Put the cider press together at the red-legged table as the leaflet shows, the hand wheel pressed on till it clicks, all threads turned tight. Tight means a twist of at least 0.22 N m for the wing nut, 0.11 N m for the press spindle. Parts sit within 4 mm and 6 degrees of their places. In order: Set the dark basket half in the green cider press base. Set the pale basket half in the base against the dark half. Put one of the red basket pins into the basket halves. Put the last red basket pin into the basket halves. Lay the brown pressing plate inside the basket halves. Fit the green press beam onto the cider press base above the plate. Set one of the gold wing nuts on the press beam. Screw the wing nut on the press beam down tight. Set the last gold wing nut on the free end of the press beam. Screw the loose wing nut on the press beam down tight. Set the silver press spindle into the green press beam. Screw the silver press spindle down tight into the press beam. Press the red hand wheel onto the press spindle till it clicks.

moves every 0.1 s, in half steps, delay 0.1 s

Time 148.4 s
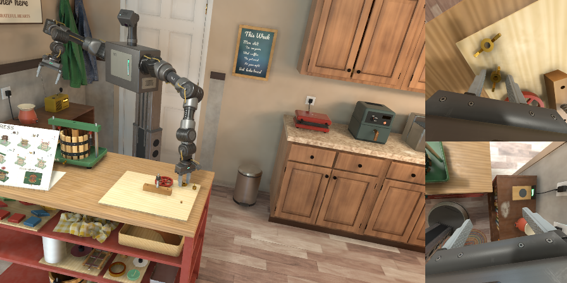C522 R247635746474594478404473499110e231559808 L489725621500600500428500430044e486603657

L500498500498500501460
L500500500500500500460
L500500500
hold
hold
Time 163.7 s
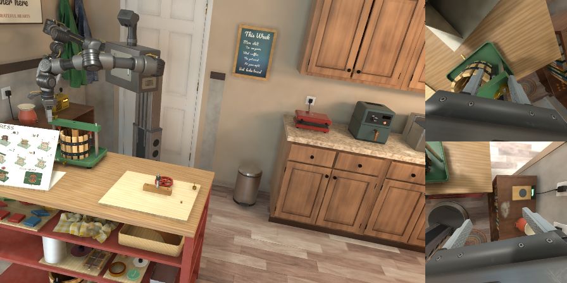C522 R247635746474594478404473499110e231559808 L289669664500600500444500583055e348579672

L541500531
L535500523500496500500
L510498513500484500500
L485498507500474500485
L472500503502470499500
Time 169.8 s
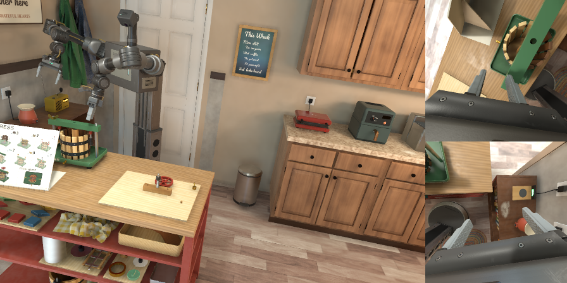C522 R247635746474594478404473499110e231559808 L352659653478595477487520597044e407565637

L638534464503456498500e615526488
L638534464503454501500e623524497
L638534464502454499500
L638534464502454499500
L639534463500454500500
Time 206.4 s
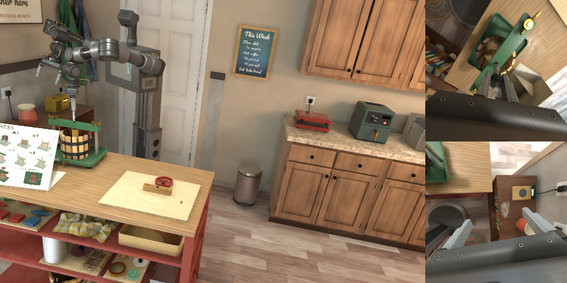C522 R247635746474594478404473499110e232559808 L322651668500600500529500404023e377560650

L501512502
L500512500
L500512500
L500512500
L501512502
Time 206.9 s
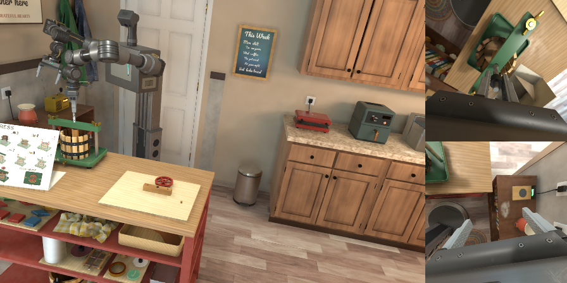C522 R247635746474594478404473499110e232559808 L323654668500600501529501404023e377562649

L501512502
L500508500
L500498500
hold
hold
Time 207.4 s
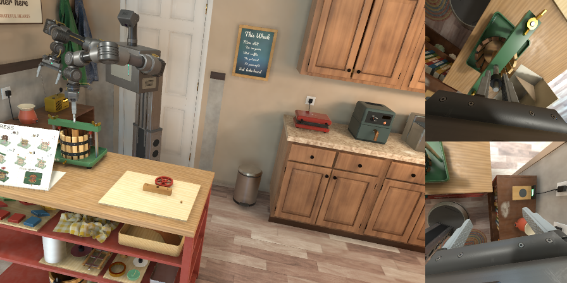C522 R247635746474594478404473499110e232559808 L323655668500600500529500404023e376564649

hold
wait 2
L500498500500506500500
L500500500500542500500
L500500500500584500500
L500502500500610500500e496480509
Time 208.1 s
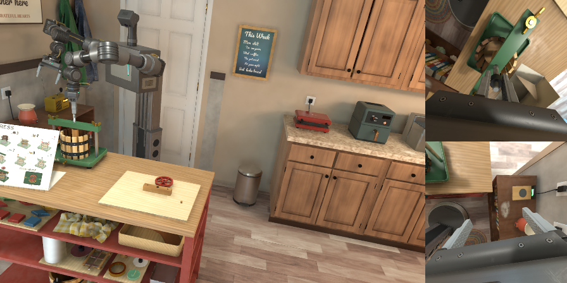C522 R247635746474594478404473499110e232559808 L323656668500600501520501402023e376563649

L500502500500614500500
L501502502500614500500
L499502503500614500500e495480510
L499502503500616500500
L500502504500614500500
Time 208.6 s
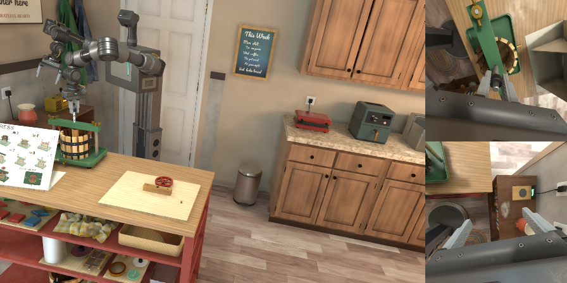C522 R247635746474594478404473499110e232559808 L323656668500600500432500426023e375559651

L502502503500614500500e494478513
L502502503500614500500
L502502503500614500500
L502502503500616500500e493478516
L503502505500616500500
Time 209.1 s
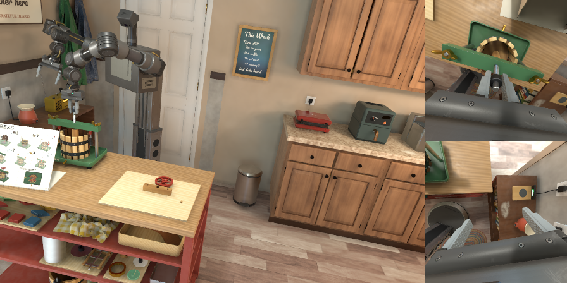C522 R247635746474594478404473499110e231559808 L322656668500600500401500513023e374554654

L505502504500616500500e499494503
L505502504500614500500
L505502504500614500500e503508493
L505502504500614500500
L507502503500614500500e502506496
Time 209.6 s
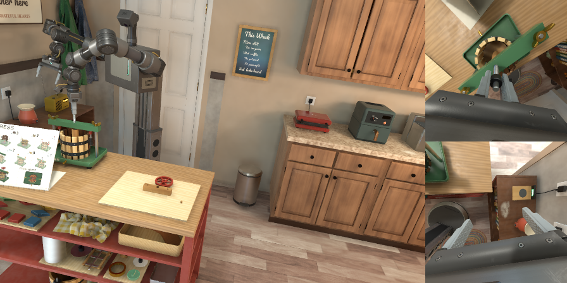C522 R247635746474594478404473499110e231559808 L322657668500600500456500590023e373552656

L506502501502616499500
L506502501502614499500
L506502501500614500500e501504497
L506502501500614500500
L506502499500616500500e503508493
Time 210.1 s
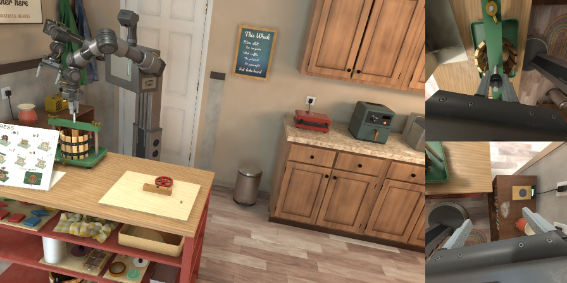C522 R247635746474594478404473499110e232559808 L322657668500600500548500588023e373551656

L506502499500616500500
L504502500500616500500e502504496
L504502500500614500500e502506496
L503502498500614500500
L503502498500608500500
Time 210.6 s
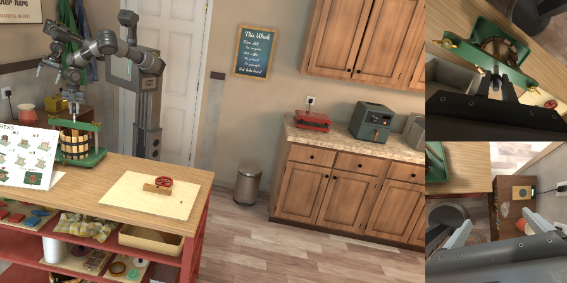C522 R247635746474594478404473499110e232559808 L322657668500600500600500509023e373552656

L503502498500572500500
hold
hold
hold
hold
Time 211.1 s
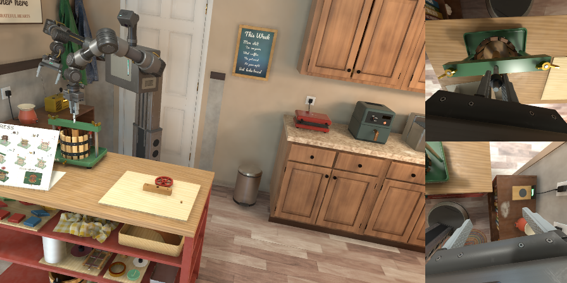C522 R247635746474594478404473499110e232559808 L323657668500600501591500459023e373551657

L502498499
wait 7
L502500499500500500510
hold
hold
hold
L500500500500490500500
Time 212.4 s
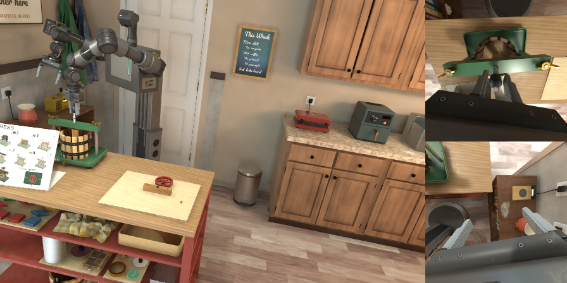C522 R247635746474594478404473499110e232559808 L323657668500600500591500459033e373551657

L500500500500452500500
L500502500500410500500
L500502500500388500500
L502500499500382500500
L500500500500382500500
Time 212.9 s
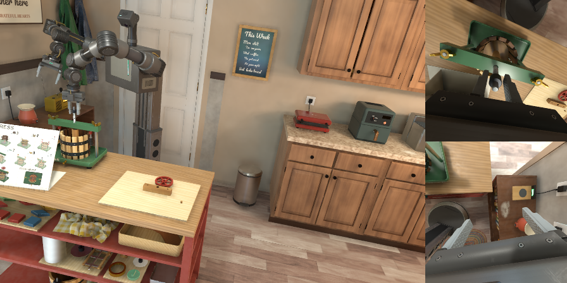C522 R247635746474594478404473499110e232559808 L323658668500600500600500508033e374554655

L501500502500380500500e504520488
L501500502500380500500
L500500500500382500500
L500500500500382500500
L500500500500382500500
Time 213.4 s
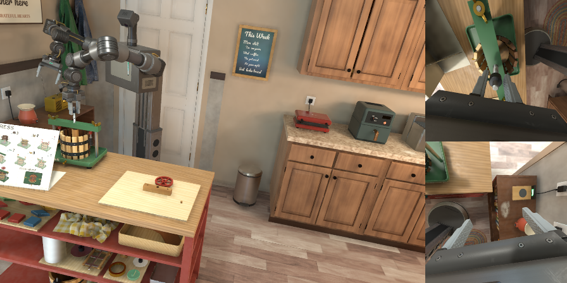C522 R247635746474594478404473499110e231559808 L323658668500600500547500588033e375559651

L500500500500380500500e503516493
L500500500500382500500
L500500500500382500500
L501500502500382500500
L501502502502380499500e499508498
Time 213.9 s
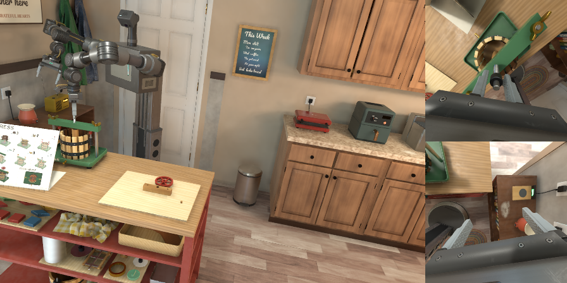C522 R247635746474594478404473499110e232559808 L323658668499600500451500587033e376564649

L502500499500380500500e498500501
L500500500500380500500
L501500502500382500500e500498500
L500500500502382499500
L500498500499382498500e496492505
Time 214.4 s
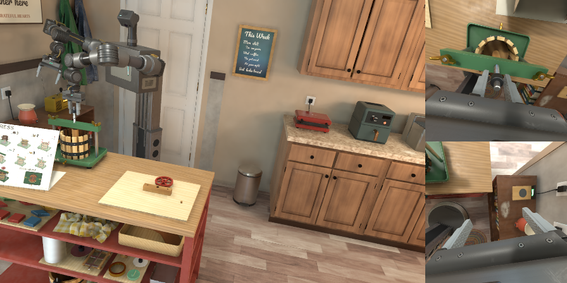C522 R247635746474594478404473499110e232559808 L323658668499600500400499505033e376566648

L500500500500382500500e498494504
L500500500500382500500
L500500500500380500500e501506497
L502500499500380500500e499494503
L502500499500380500500
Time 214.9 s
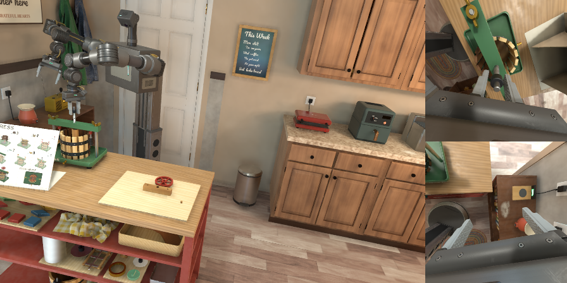C522 R247635746474594478404473499110e232559808 L323658668500600500442500419033e376566648

L501500502502380499500e499494503
L501498502502380499500
L500498500500392500500e498500501
L500500500500430500500
L500500500
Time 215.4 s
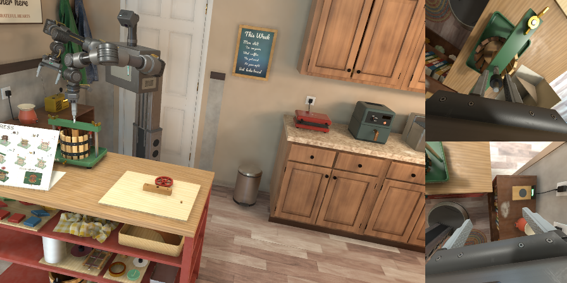C522 R247635746474594478404473499110e232559808 L323658668500600500536500407033e376566649

hold
L500500500500500500467
L500500500
hold
hold
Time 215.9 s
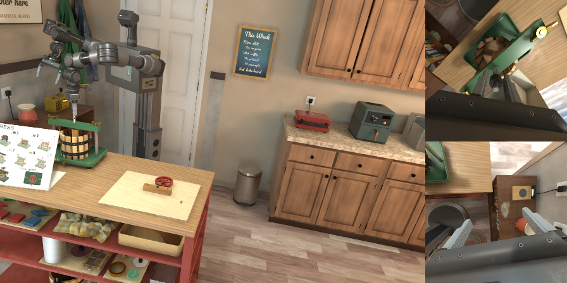C522 R247635746474594478404473499110e232559808 L323658668500600500547500412025e376566649

L502500499500510500500
L500500500500550500500
L500500500500592500500
L500502500500616500500
L501502502500620500500e496476509
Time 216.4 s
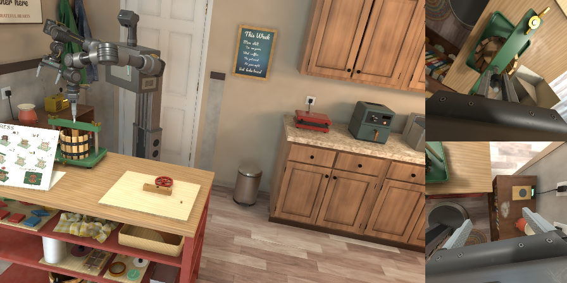C522 R247635746474594478404473499110e232559808 L323658668500600500519500402023e376565649

L501502502500622500500
L501502502500622500500
L501502502500622500500e494476513
L501502502500620500500
L502502503500622500500
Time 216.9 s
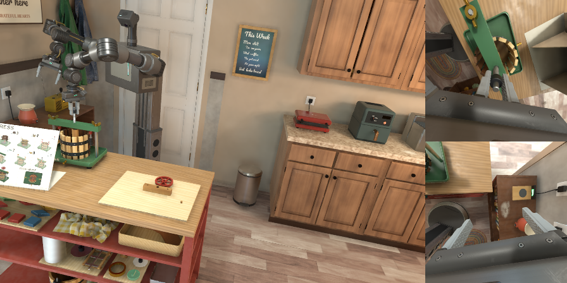C522 R247635746474594478404473499110e232559808 L323658668500600500427500432023e375560651

L502502503500622500500
L502502503500620500500e494478513
L502502503500620500500
L502502503500622500500
L504502502500622500500e498494504
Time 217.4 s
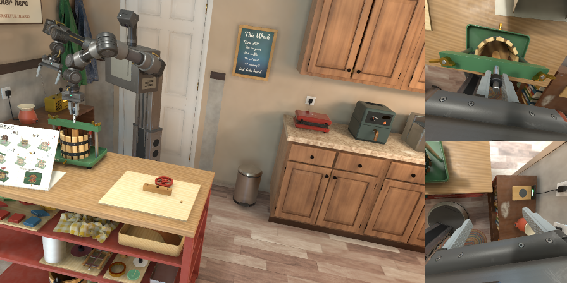C522 R247635746474594478404473499110e232559808 L322659668500600500404500527023e373554655

L504502502500622500500
L504502502500622500500e502506496
L504502502500622500500
L506502501500620500500e504506495
L506502501500622500500
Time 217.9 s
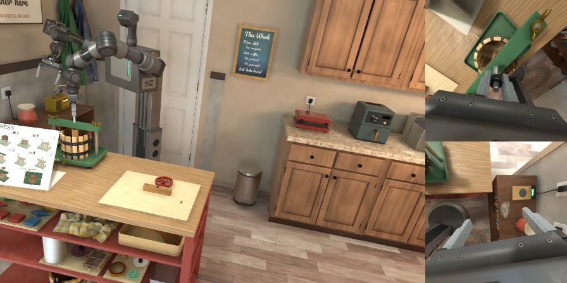C522 R247635746474594478404473499110e232559808 L322659668500600500474500596023e372554656

L506502501500620500500e504504495
L506502501500620500500
L506502501500620500500e503508493
L504502500500622500500
L504502500500622500500e502504496
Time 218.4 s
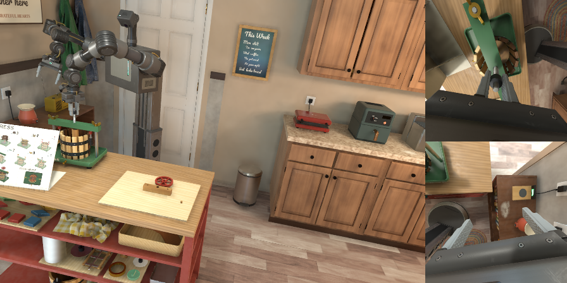C522 R247635746474594478404473499110e232559808 L322659668500600500568500573023e372554656

L504502500500620500500e502504496
L504502500500620500500
L503502498500622500500
L503502498500612500500
L502500499500570500500
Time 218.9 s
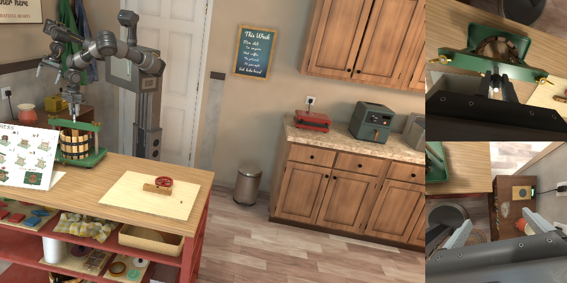C522 R247635746474594478404473499110e232559808 L322660668500600500598500479023e372553656

L502500499500530500500
hold
hold
L502500499500498500510
hold
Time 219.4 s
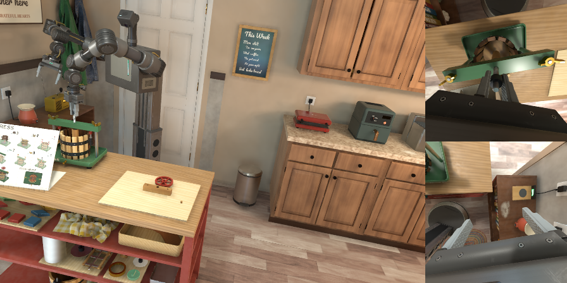C522 R247635746474594478404473499110e232559808 L323660668500600500586500449023e372552657

hold
hold
hold
L500500500500472500500
L501500502500428500500
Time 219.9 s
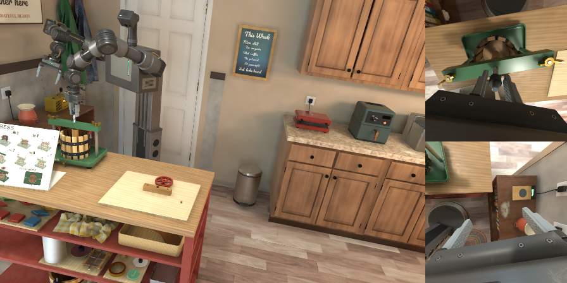C522 R247635746474594478404473499110e232559808 L323660668500600500587500451033e372552657

L500500500500394500500
L500500500500382500500
L502500499500378500500
L502500499500378500500e506520487
L500500500500380500500
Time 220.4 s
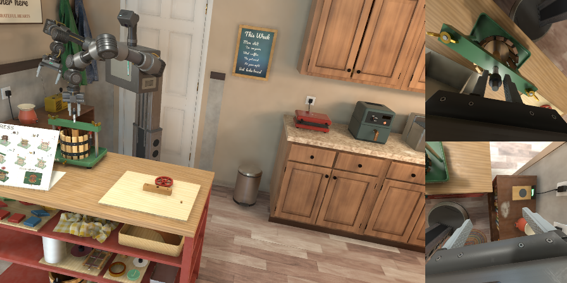C522 R247635746474594478404473499110e232559808 L323660668500600500593500538033e373557654

L498500501500380500500
L501500502500378500500
L500500500500380500500
L500500500500378500500e504522491
L500500500500380500500
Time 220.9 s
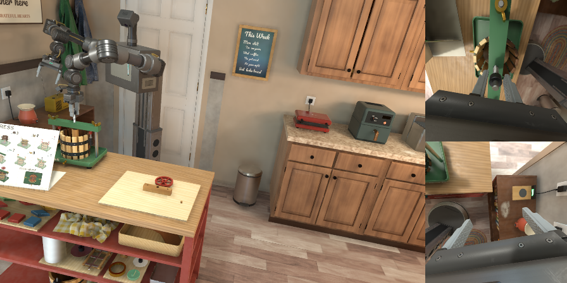C522 R247635746474594478404473499110e232559808 L323660668500600500507500600033e375563650

L501500502500378500500
L503500501500378500500
L500500500500378500500e503516493
L500500500500378500500e500498500
L500500500500378500500
